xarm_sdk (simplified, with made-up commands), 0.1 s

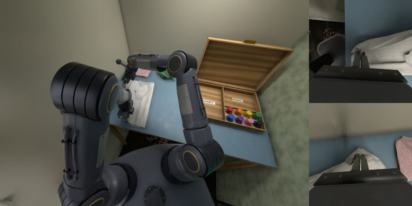R 654 35 88, 24 40 -88, 86 -51 0, 4. L 398 62 53, 6 9 -99, 86 -50 0, 3. Base. Head -15 57. Camera 41 -18 705, 52 -14 -84, -26 -97 0
right.set_servo_cartesian([653.8, 35.3, 88.0, 180.0, -27.9, 59.7])
right.set_gripper_position(28)
left.set_servo_cartesian([398.3, 61.6, 52.5, 179.8, -6.0, 59.7])
left.set_gripper_position(23)
base.move(0.0, 0.0, 0.0)
head.move(-15.0, 57.0)

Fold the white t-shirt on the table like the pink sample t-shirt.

right.set_servo_cartesian([653.0, 33.1, 123.0, 180.1, -29.9, 59.6])
right.set_gripper_position(8)
left.set_servo_cartesian([401.5, 86.8, 77.8, 180.0, -10.1, 59.7])
left.set_gripper_position(13)
head.move(-14.8, 57.0)
